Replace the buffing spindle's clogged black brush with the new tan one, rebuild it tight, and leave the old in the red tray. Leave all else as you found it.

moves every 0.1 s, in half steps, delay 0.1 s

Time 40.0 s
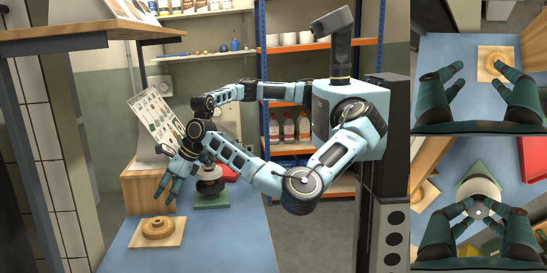C517 R493609529500600500561500579014t519485629i519516629m481515629r481484630e542555588 L461604459443582503505500600051t519534631i519466631m481466631r481534631e549589416

R504498503498354501500
R504498503498354501500
R504498503500354500500
R504498503500354500500
R504498503500354500500
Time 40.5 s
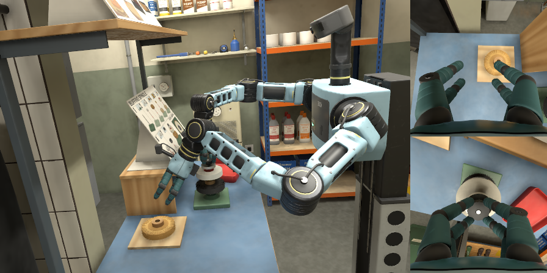C517 R493608529500600500466500594014t519485629i519516629m481515629r481484630e542556589 L461604459443582503505500600051t519534631i519466631m481466631r481534631e549589416

R504498503500352500500
R504498503500352500500i501471483m501472484r501531482
R504498503500354500500
R504498503500354500500i501471483m501472484r501530482
R504498503500354500500i501471483m501471484r501531482
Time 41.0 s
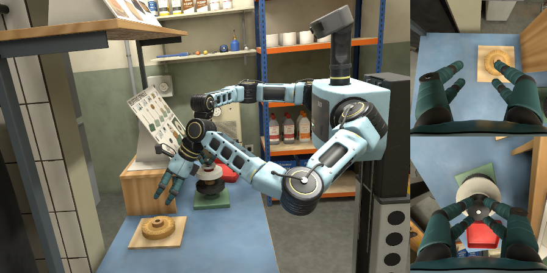C517 R493608529500600500402500521014t519485629i519516629m481515629r481484629e541557588 L461604459443582503505500600051t519534631i519466631m481466631r481534631e549589416

R504498503500354500500i501470483m501471484r501531482
R504498503499376498500t499508497i501484493m501485493r501517493
R504498503500418500500t500499500i500500499m500500499r500500499
R504500503500480500500t500498500i500502500m500502500r500498500
R504500503500548500500t500496500i500503500m500503500r500496500e499494498
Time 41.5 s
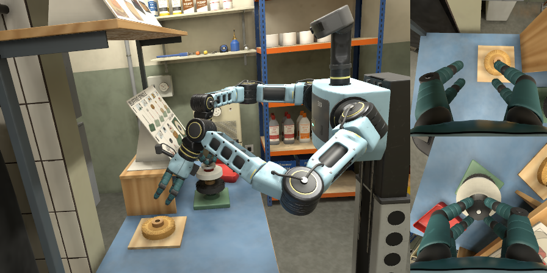C517 R493608529500600500418500443018t520484629i519518630m481517630r481483630e541558589 L461604459443582503505500600051t519534631i519466631m481466631r481534631e549589416

R502500503500600500500t500492500i500506500m500507500r500493500
R502500503500628500500t499490502i500508501m500508501r500491501
R501500502500640500500t499493502i500509501m500507501r500493501
R503500501500642500500i500505501m500504501
R503500501500644500500i500502501
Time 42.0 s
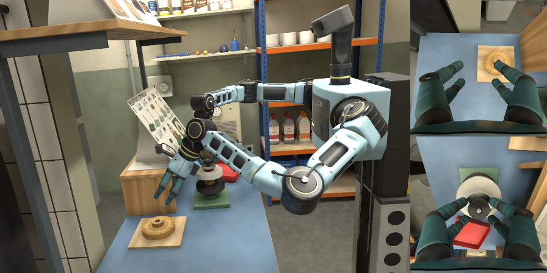C517 R493608530500600500401500510037t519474631i519527631m481526631r481474630e542557589 L461604459443582503505500600051t519534631i519466631m481466631r481534631e549589416

R503500501500644500500
R503502501500644500500i500499500e503488501
R503502501501644502500
R503502501501646502500
R502500499500646500500 L503500501
